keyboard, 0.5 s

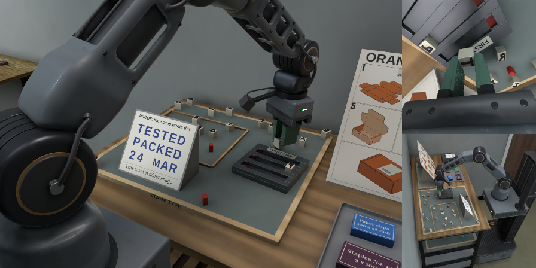R 191 388 707, -1 100 0, -43 0 90, 19. Base. Camera 469, 0 47 88, 100 0 0

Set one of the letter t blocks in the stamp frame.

> d22 r1 s30 e43 x6
